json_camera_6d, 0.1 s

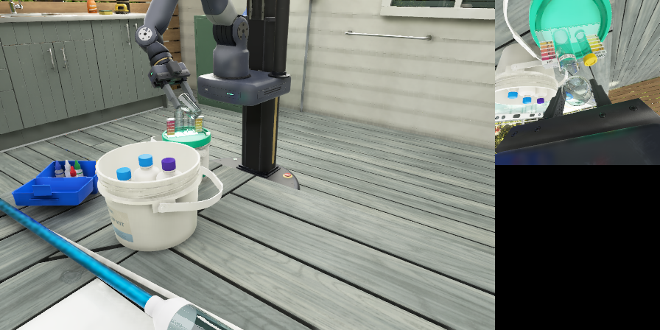R -186 -185 1020, 49 87 -11, 67 -30 68, 49. Camera 527, 2 -90 -43
{"arm": {"position": [-0.186, -0.185, 1.020], "rotation": [-0.553, 0.402, 0.729, 0.673, -0.299, 0.676], "gripper": 0.049}}

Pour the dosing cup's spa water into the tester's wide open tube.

{"arm": {"position": [-0.186, -0.185, 1.020], "rotation": [-0.536, 0.428, 0.728, 0.674, -0.302, 0.674], "gripper": 0.045}}
